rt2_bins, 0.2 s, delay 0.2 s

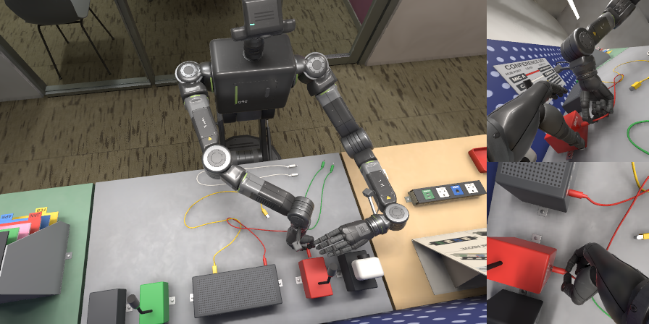R 631 129 852, 43 65 -63, -8 -67 -74, 0, tips 17 37 106, 20 53 108, 7 44 66, -9 40 59, -21 40 53. L 626 173 944, 15 -62 -77, -16 76 -63, 96, tips 15 12 123, 21 -106 124, 4 -106 125, -13 -107 122, -28 -104 102. Base. Camera 744 -143 1851, -44 8 -90, 14 99 2

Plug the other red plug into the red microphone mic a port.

0 128 128 128 128 128 128 255 128 128 128 128 128 128 128 129 128 127 129 128 128 129 127 128 128 128 128 128 128 0 128 128 128 128 128 128 128 128 128 128 128 128 128 128 128 128 128 128
